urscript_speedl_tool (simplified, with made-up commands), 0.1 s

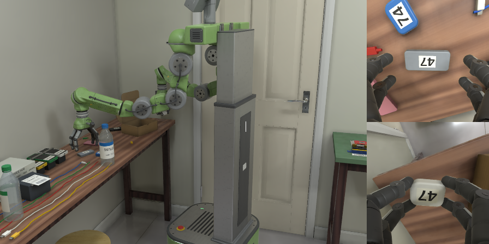R -139 625 2358, 0 100 0, -60 0 -80, 38, tips 19 -27 146, 18 27 146, -18 27 146, -18 -26 146. L -507 654 1841, 0 100 0, -69 0 -73, 100, tips 19 58 147, 18 -57 147, -18 -58 147, -18 57 146. Base. Camera 704, 0 28 96, 100 1 0

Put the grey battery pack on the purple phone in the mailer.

right: speedl(in_tool([0.000, 0.000, 0.000, 0.00, 0.00, 0.00]), a=5)
right: rq_move(209)
right: set_thumb([0.000, 0.000, 0.000])
right: set_index([0.000, 0.000, 0.000])
right: set_middle([0.000, 0.000, 0.000])
right: set_ring([0.000, 0.000, 0.000])
left: speedl(in_tool([0.001, -0.007, 0.066, 0.00, 0.00, 0.00]), a=5)
left: rq_move(55)
left: set_thumb([0.000, 0.000, 0.000])
left: set_index([0.000, 0.000, 0.000])
left: set_middle([0.000, 0.000, 0.000])
left: set_ring([0.000, 0.000, 0.000])
set_base([0.000, 0.000, 0.00])
